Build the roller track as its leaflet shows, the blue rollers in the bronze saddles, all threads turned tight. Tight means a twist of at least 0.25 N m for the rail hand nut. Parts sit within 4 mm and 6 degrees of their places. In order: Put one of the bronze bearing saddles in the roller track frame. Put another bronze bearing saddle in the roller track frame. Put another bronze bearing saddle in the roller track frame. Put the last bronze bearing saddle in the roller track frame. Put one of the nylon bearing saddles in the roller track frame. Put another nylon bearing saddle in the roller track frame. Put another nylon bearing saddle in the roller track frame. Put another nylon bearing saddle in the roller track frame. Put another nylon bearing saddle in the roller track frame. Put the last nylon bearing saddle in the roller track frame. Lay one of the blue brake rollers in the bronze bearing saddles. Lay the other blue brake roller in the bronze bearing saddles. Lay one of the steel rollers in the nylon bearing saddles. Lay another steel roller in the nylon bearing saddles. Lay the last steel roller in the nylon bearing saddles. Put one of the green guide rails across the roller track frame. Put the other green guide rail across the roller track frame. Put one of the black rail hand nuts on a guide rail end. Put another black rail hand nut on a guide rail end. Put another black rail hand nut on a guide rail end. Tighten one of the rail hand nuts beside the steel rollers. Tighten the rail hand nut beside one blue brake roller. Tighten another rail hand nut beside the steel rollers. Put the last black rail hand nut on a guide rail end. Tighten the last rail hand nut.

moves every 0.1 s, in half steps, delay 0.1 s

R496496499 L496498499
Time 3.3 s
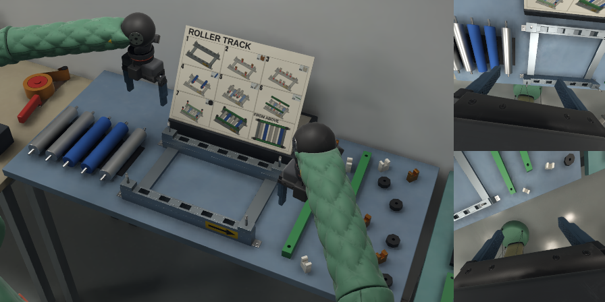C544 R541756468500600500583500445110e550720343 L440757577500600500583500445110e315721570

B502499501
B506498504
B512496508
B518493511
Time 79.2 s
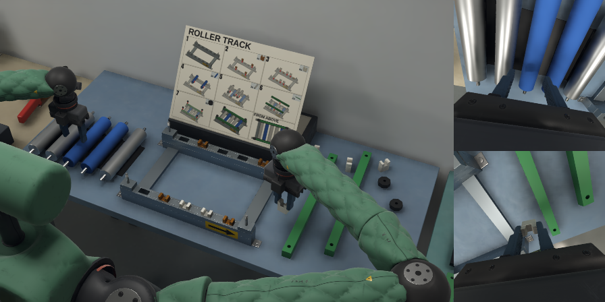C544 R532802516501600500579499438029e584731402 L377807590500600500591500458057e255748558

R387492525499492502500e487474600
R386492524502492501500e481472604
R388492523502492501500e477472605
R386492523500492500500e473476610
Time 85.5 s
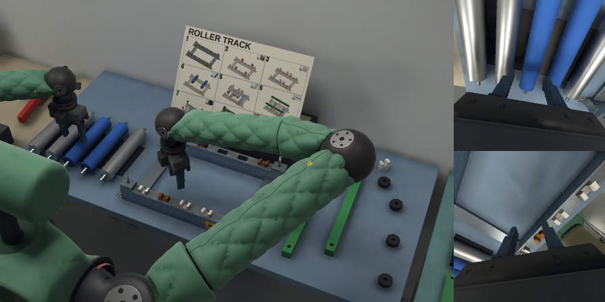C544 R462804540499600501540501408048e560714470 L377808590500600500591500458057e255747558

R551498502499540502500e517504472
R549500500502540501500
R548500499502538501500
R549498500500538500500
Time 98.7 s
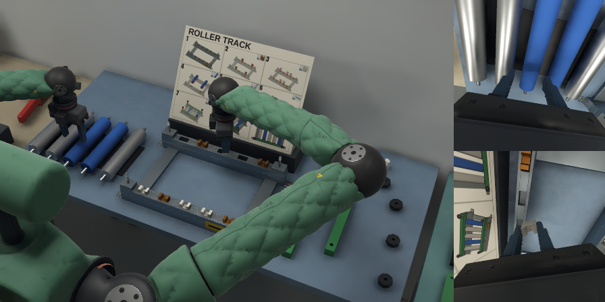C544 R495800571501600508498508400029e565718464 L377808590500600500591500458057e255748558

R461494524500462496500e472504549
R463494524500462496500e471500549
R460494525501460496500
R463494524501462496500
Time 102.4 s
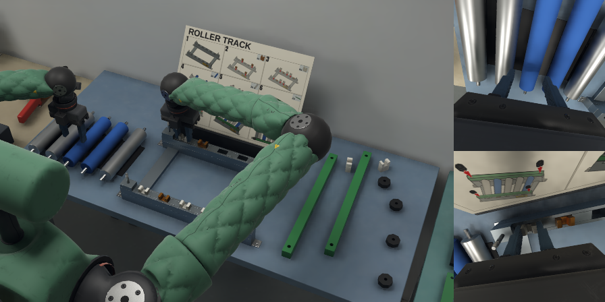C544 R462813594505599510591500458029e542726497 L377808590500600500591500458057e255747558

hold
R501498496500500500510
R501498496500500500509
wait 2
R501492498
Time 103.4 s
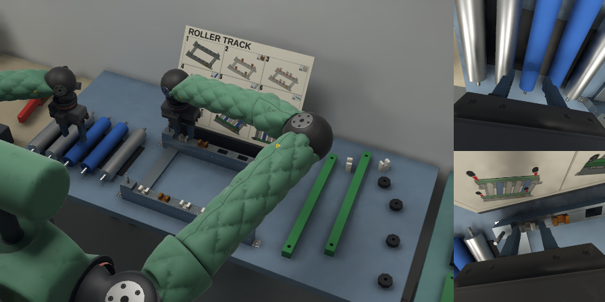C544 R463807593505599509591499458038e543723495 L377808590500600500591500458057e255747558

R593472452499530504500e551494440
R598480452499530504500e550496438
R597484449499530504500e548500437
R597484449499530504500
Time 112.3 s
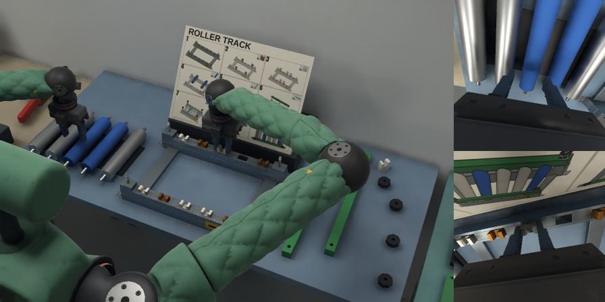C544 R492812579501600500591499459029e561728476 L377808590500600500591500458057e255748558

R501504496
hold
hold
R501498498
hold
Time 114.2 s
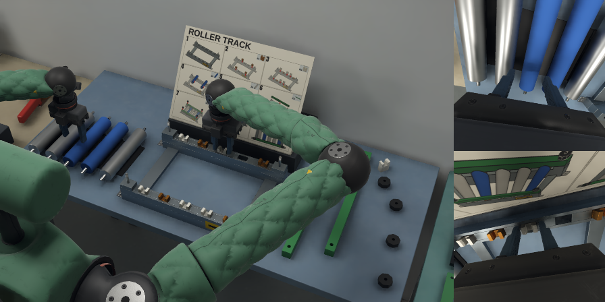C544 R493810579501600500591499459038e561728476 L377808590500600500591500458057e255748558

R541408484e508468473
R572428474500502500500e521478457
R595462466498504499500e532500446
R611488463499504502500e536514441
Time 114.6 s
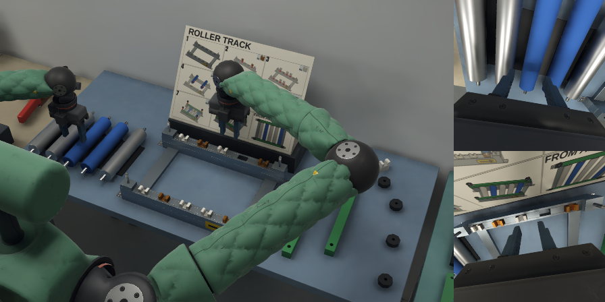C544 R501793576501600501591500458034e564721467 L377808589500600500591500458057e255748558

R609504463499504502500e532518444
R611508461500504500500e530520443
R609506463501504498500e526520448
R611506463e523520451
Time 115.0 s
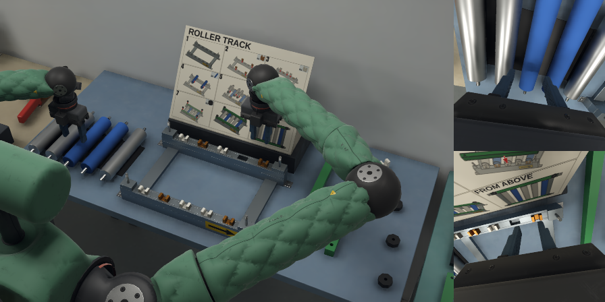C544 R524793569500600500590500456034e572723452 L377808590500600500591500458057e254748558

R609508467500504500500
R611512474500504500500
R614514482500506500500
R611516489500516500500e507516488
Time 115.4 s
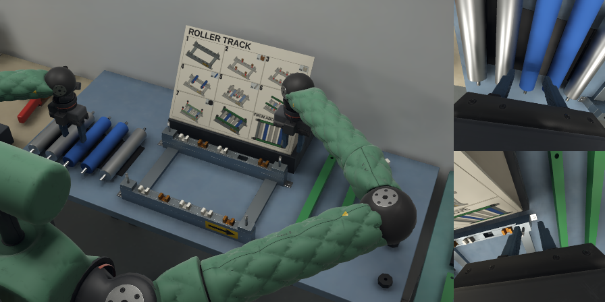C544 R547795563500600500588500453034e578727439 L377808589500600500591500458057e254748558

R610520497500528500500
R610520508501532498500
R608524514501532498500
R611524519501534498500
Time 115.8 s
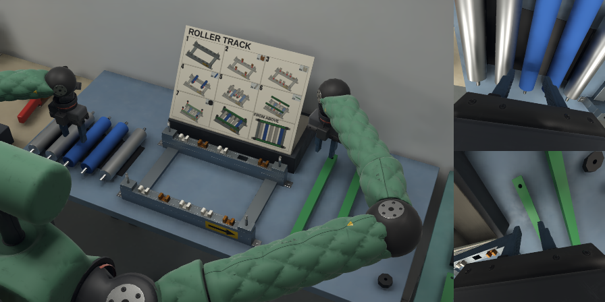C544 R571800562499600500579501439034e579731436 L377808589500600500591500458057e254748558

R608524520500534500500e490518543
R607524522501534498500e487520555
R605524521501532498500e485524561
R604526521501532498500e482528564
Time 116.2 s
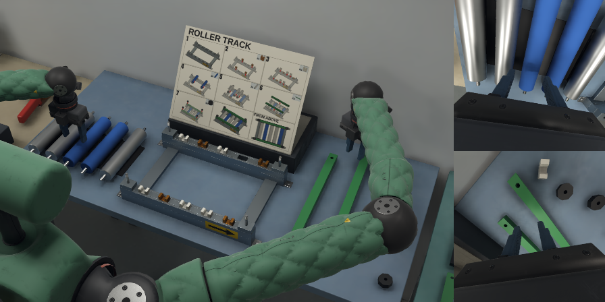C544 R595805567499600500562501422034e578734441 L377807590500600500591500458057e254748558

R597520520501530498500e479528567
R575516516501524498500e479528565
R549508512501516498500e480520552
R524504505
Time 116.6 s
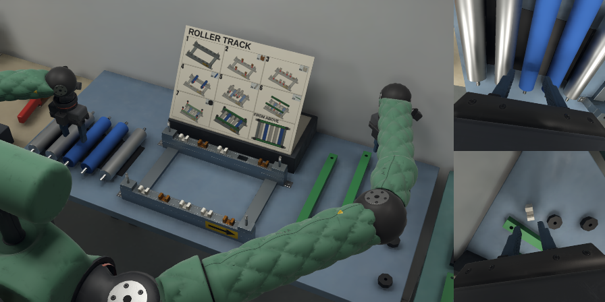C544 R615811571499600500544500410034e576738450 L377808590500600500591500458057e254748558

hold
hold
hold
hold
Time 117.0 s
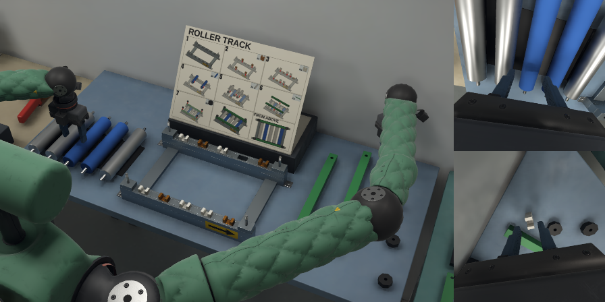C544 R618811572500600500542500409034e575739452 L377807589500600500591500458057e254748558

hold
R498496499
hold
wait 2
R497516497
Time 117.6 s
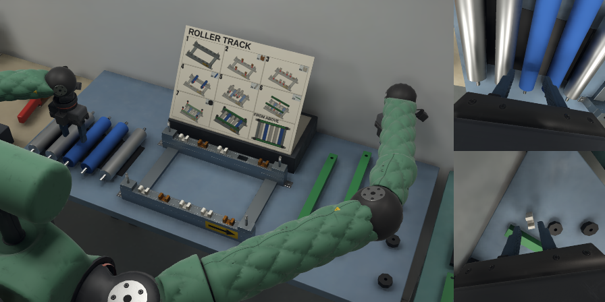C544 R618811572500600500542500409034e575739452 L377808589500600500591500458057e254748558

R496534494
R498540493
R500532496
R499520497
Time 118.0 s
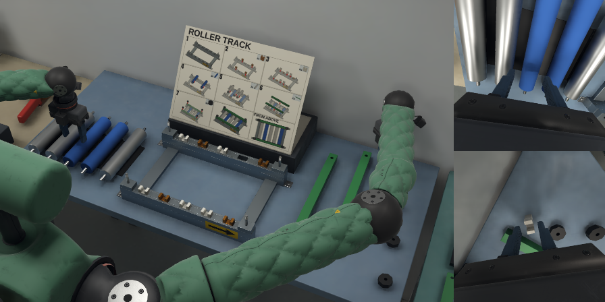C544 R617818571500600500542500409034e575741452 L377808590500600500591500458057e254748558

R498506499
hold
hold
R499496497500500500466
hold
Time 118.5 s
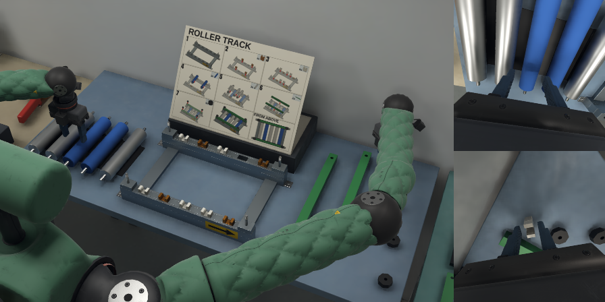C544 R617820571500600500542500409034e575743452 L377808589500600500591500458057e254748558

hold
hold
R497492497 L501500503
R492466493 L513510522
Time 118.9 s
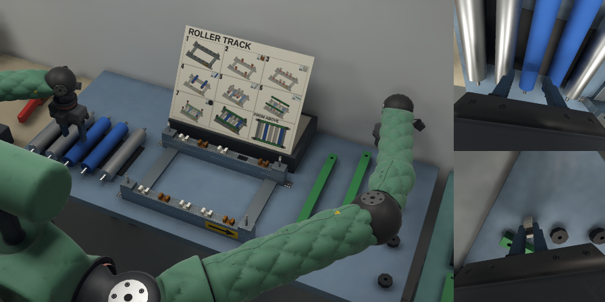C544 R617820571500600500542500409015e575743453 L377808589500600500591500458057e254748558

R483440487500502500500 L525524542
R456436470502512501500 L526538544
R426450454500520500500e514472452 L519548533
R410458444500524500500e515472446 L511546517
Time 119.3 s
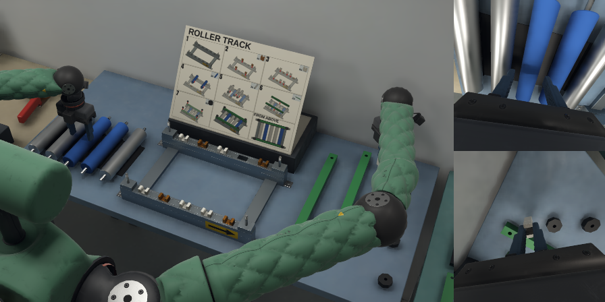C544 R613812569500600500538500408015e577738447 L381813597500600499591500458057e259749562

R401462447499526502500e511478455 L502540505503500499500
R394470457499528502500e507484466 L500526500
R392474473499526502500e501486487 L498510499500500500460
R387478488499526502500e497488503 L500504500500500500460
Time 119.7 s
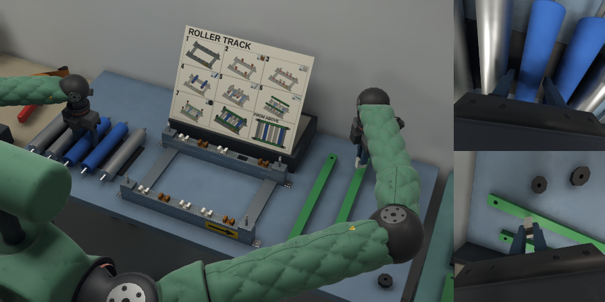C544 R593804559501600501521501402015e580732432 L383821599500600500591500458057e261752564

R386478501499524502500e492484521 L500500500500500500460
R386480512499524502500 L498498499500500500460
R386480518500524500500 L498498499500500500490
R384480522500524500500 L498498499500500500490
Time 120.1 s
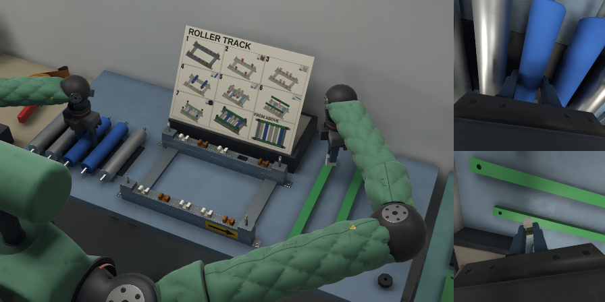C544 R570800558500600501503501400015e580728432 L383822599500600500591500457043e262752564

R389480521499524502500e480484557 L498498499500500500490
R388482523499524502500e476478562
R390482524500524500500
R390482524500522500500
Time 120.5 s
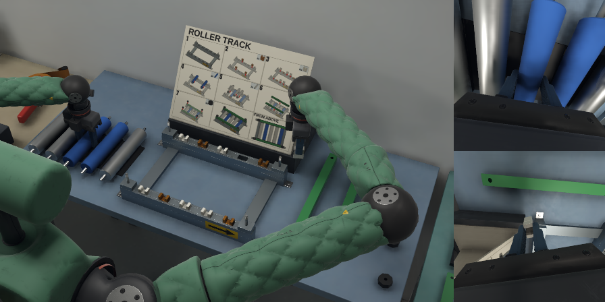C544 R546797563500600500485500401015e576724441 L383822599500600500591500458043e262752564

R391482522502522501500
R391486522502524501500e467482569
R395494522499524502500e464482572
R407522520499520502500
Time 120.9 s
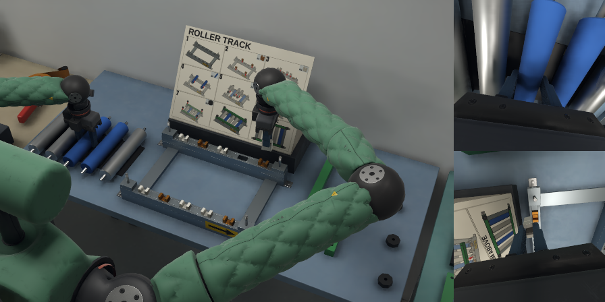C544 R523794569501600501468501405015e571719452 L383822599500600500591500458043e262752564

R430552514500514500500
R462560505502508501500 L499498497502500501500
R487548499
R500528496
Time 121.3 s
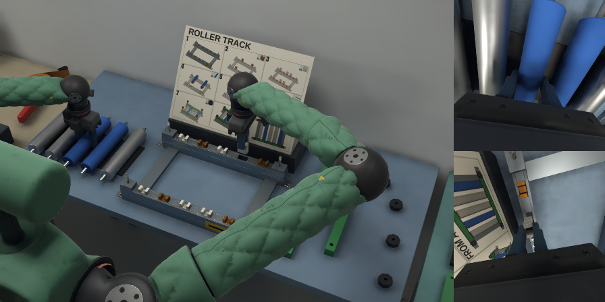C544 R508802572501600500458500409015e566720463 L383822599501600500591499458043e262752564

R501508498500500500500
hold
hold
hold
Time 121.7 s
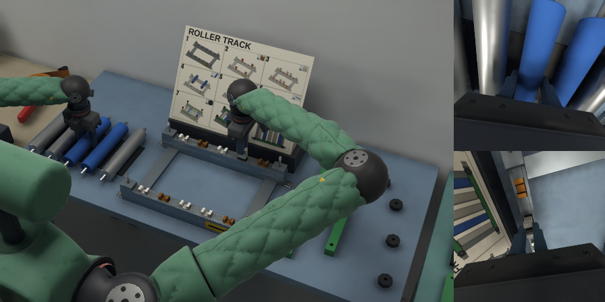C544 R508806572500600500457500409015e567722463 L383822599501600500591499458043e262752564

L498498499
hold
R501498496
R502498494
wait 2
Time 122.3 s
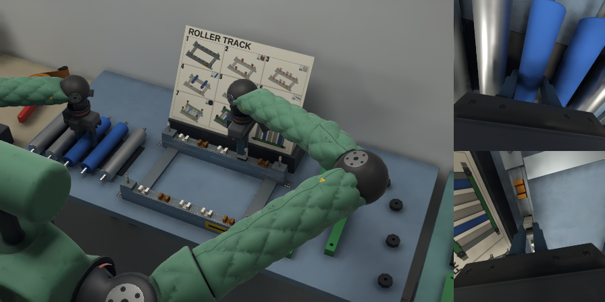C544 R508806572500600500457500409015e567722463 L383822599501600500591499458043e262752564

R501496498
hold
R501500498
R501504496
R501508496
R501508496
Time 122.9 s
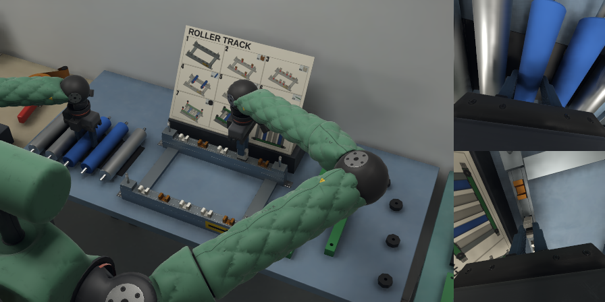C544 R508807572500600500457500409015e567723463 L383822599501600500591499458043e262752564

R501508496e495506513
R501508498
R501508498
R501510496
